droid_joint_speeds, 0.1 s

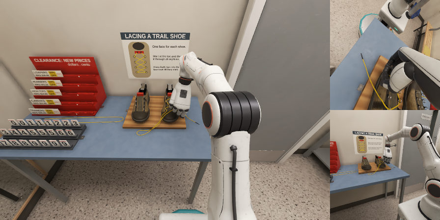R joints -5 28 72 -27 114 152, 651 73 73, 40 8 -91, -91 14 -39, 0, tips 24 57 155, 27 74 157, 9 62 97, -14 58 86, -30 57 78. Torso joints 309. Base. Camera 28 159 587, 78 1 -63, 2 -100 0

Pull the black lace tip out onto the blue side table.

[0.26, -0.66, 0.91, 0.69, -0.71, 0.86, 1.00, 0.000, 0.000, 0.000, 0.000, 0.000, 0.000, 0.000, 0.000, 0.000, 0.000, 0.000, 0.000, 0.000, 0.000, 0.000, -0.001, 0.000, 0.000, 0.00]
